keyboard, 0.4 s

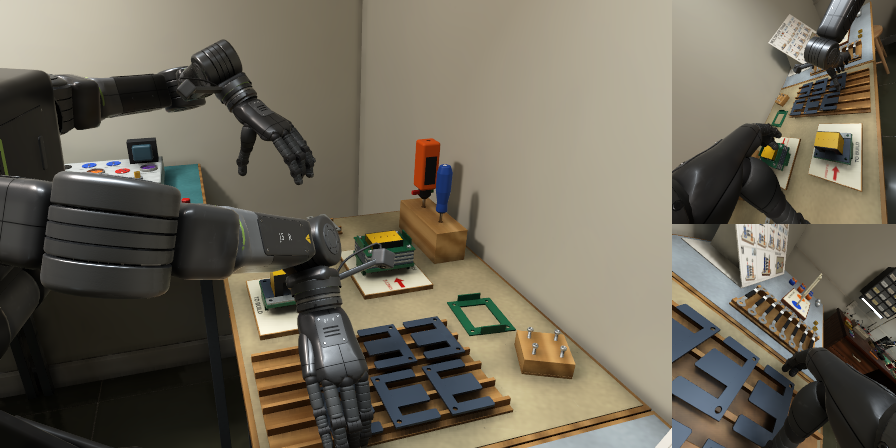R 13 500 497, 2 100 -6, 31 -6 -95, 96, tips 14 -23 117, 21 92 125, 4 93 125, -13 117 116, -29 114 95. L -119 316 891, 8 100 -2, -85 7 51, 96, tips 15 21 119, 22 -113 120, 4 -99 125, -13 -114 118, -28 -111 98. Base. Camera 529, 0 42 91, 100 0 0

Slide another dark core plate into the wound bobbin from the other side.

R> d1 f3 s2
